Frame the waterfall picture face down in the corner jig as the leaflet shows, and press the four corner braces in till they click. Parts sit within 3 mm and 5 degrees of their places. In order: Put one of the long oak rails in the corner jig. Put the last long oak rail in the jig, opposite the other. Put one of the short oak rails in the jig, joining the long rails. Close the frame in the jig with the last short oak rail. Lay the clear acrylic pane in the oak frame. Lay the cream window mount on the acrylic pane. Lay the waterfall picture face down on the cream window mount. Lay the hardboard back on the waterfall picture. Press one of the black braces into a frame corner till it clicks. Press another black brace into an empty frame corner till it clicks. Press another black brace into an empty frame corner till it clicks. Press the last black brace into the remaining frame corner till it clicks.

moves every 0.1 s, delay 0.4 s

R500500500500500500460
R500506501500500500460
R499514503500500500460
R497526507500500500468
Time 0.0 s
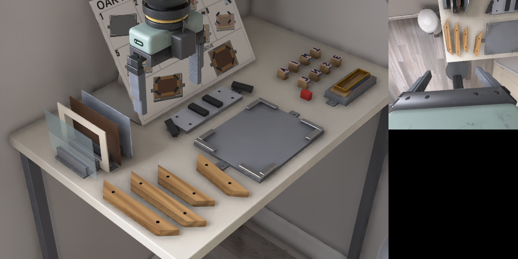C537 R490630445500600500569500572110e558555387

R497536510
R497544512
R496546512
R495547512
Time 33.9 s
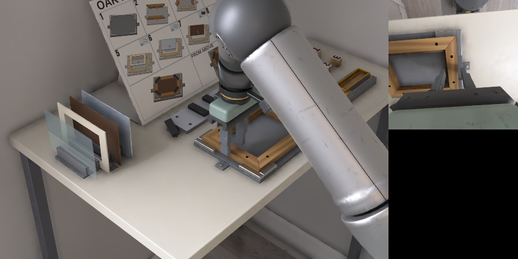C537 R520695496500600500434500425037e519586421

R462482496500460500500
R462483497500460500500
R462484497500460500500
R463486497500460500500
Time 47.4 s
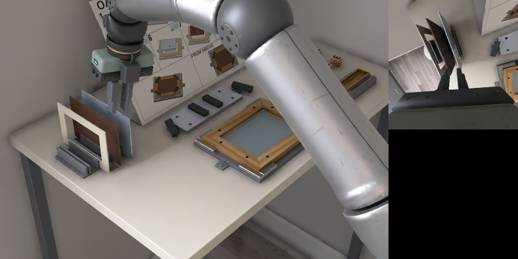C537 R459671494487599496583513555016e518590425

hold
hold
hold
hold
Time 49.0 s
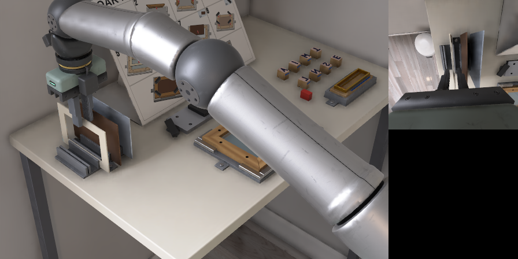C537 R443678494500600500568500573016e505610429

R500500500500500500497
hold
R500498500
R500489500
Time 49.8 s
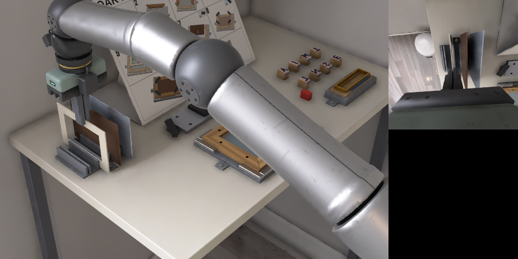C537 R443678494500600500568500573001e506610429

R538492464
R539494464500500500500
R540494465500501500500
R543495470498506502500
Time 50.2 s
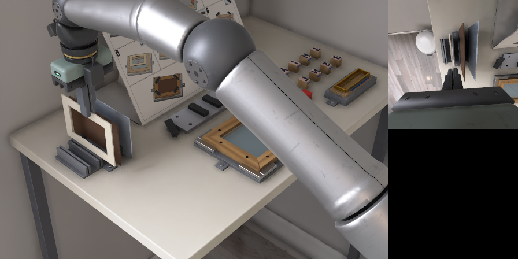C537 R449670488500600500568500573001e510597423

R546497480497511505500
R548501496495518509500
R546504510494525512500
R544505520493528514500
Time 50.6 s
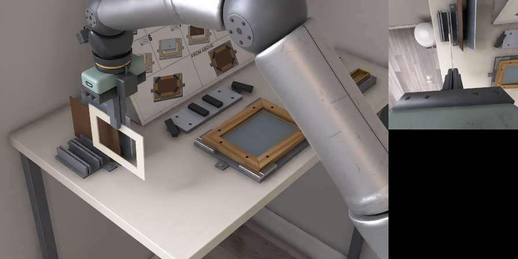C537 R464667475499600500568500573001e522576409

R541505525494529515500e522495509
R540505527495529515500
R539505527497528515500
R540504528499527515500
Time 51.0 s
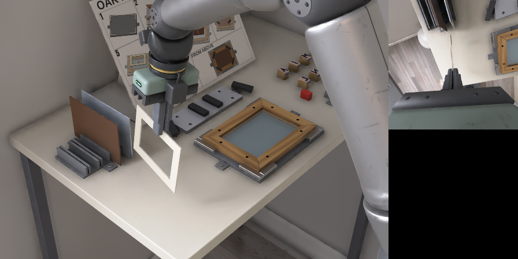C537 R487667470485599496584514551001e538565405

R539504527500526514500
R537504527502526514500
R537504527504525513500
R537503527505525513500
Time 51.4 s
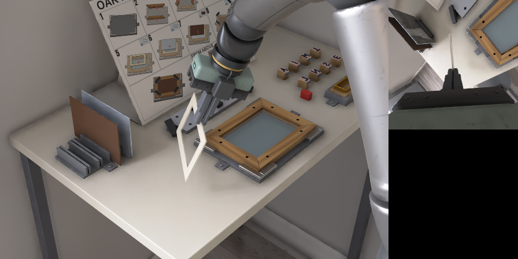C537 R505669482462592501592538509001e548564410

R537503527505525513500
R535506525505524512500
R532509523505522511500
R522515515503514507500
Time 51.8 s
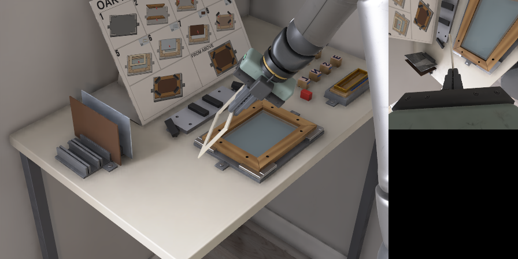C537 R522671494447582521578557476001e557563414

R510518507501506503500
R502512503501502501500
hold
hold
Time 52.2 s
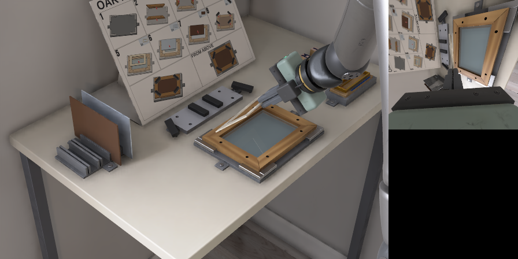C537 R537673505445569547554572456001e563565419

hold
hold
hold
hold
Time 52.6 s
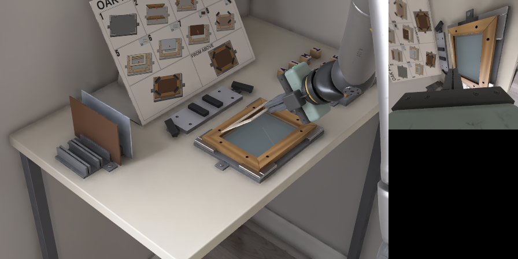C537 R540679507446567551549574455001e563567423

R500504500498501502500
R500508500495501504500
R500508500
R500506500
R500504501500500501500
R501502503
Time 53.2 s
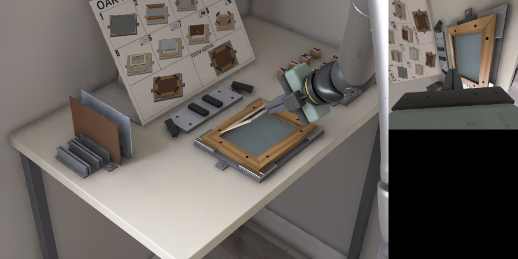C537 R540680507445567550547574452001e563568424

R500501501502500498500
R498503499504500496500
R498504499503500497500
R499503501
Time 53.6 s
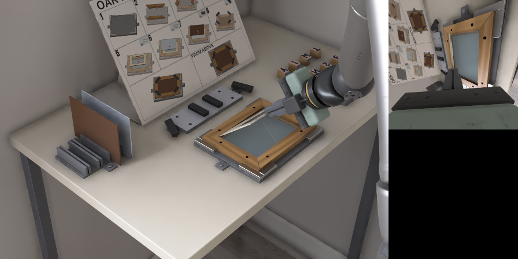C537 R540682508443567548546574451001e564569427

hold
hold
R500500500
hold
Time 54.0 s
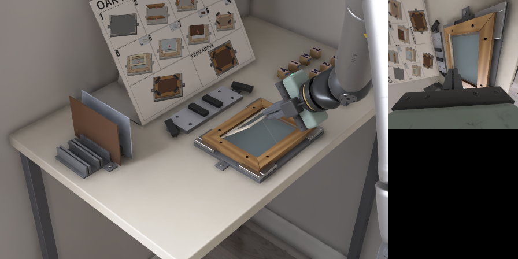C537 R539683508446567551548574454001e563570427

R500500500500500500516
hold
hold
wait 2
R502503498
